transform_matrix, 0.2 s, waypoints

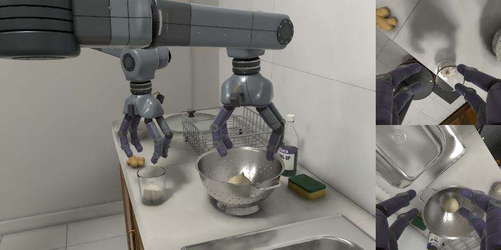R 766 -213 218, 5 1 -100, -77 64 -3, 88, tips 22 -54 176, 22 53 176, -22 53 176, -22 -53 176. L 567 45 136, 1 0 -100, 64 -77 0, 72, tips 23 46 176, 22 -45 176, -22 -46 176, -22 46 176. Camera 425 -915 535, 26 91 -32, 96 -28 -3
right matrix: -0.640 -0.767 0.052 0.766 -0.767 0.641 0.011 -0.213 -0.042 -0.033 -0.999 0.218; gripper: 0.088; thumb: 0.022 -0.054 0.176; index: 0.022 0.053 0.176; middle: -0.022 0.053 0.176; ring: -0.022 -0.053 0.176
left matrix: 0.766 0.643 0.006 0.567 0.643 -0.766 -0.001 0.045 0.004 0.005 -1.000 0.136; gripper: 0.072; thumb: 0.023 0.046 0.176; index: 0.022 -0.045 0.176; middle: -0.022 -0.046 0.176; ring: -0.022 0.046 0.176

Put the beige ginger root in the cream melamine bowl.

right matrix: -0.640 -0.767 0.052 0.766 -0.767 0.641 0.009 -0.212 -0.040 -0.035 -0.999 0.218; thumb: 0.022 -0.053 0.177; index: 0.022 0.054 0.176; middle: -0.022 0.054 0.176
left matrix: 0.662 0.750 -0.002 0.566 0.750 -0.662 -0.004 0.099 -0.004 0.001 -1.000 0.133; gripper: 0.075; thumb: 0.023 0.047 0.176; index: 0.022 -0.047 0.176; middle: -0.022 -0.047 0.176; ring: -0.022 0.047 0.176
